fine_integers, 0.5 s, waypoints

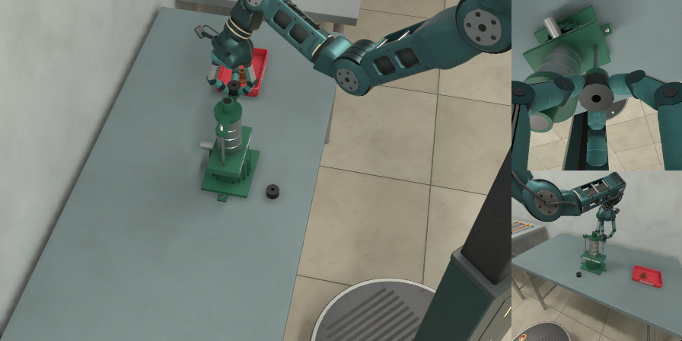R 562 182 253, 0 0 -100, -18 -98 0, 25, tips 0 -21 151, 18 10 151, -18 10 151. Base. Camera -369 773 1363, 50 -35 -79, -58 -82 0
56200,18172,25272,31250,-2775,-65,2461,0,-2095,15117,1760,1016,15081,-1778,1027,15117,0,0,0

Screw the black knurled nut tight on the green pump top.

56217,18186,25351,27932,-14329,-29,2573,0,-2194,15115,1855,1013,15083,-1916,1048,15142,2,0,-1
